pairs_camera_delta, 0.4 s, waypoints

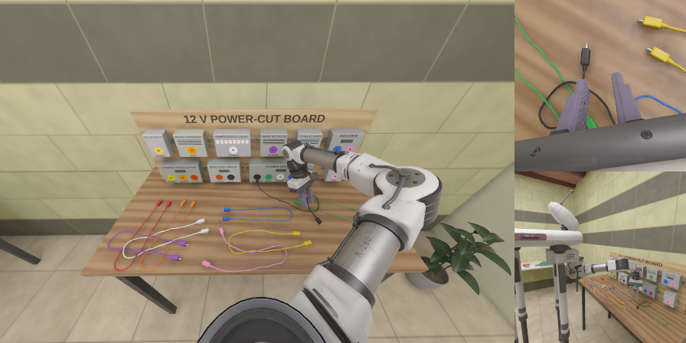R 205 124 693, 33 90 28, -75 43 -50, 27. Base. Camera 1441, 0 -76 -65

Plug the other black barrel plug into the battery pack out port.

position x=+41 y=+16 z=+12 rotation rx=+0.4 ry=+8.0 rz=+7.4
